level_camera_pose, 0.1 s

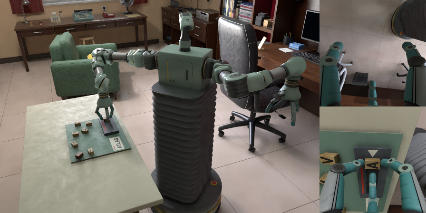R -359 884 1540, 0 100 0, 99 0 -13, 40, tips 0 -31 147, 26 15 147, -20 12 145. L 578 676 1174, 0 100 0, -88 0 48, 142, tips 0 82 147, 71 -41 147, -71 -41 147. Base. Camera 927, -1 47 88, 100 3 0
R410721635500600500599500487040t500500500i500500500m500500500 L645669544500600500412500548142t500500500i500500500m500500500 B500500500

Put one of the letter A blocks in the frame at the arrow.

R410720635500600500599500487054t500494500i505503500m490505501
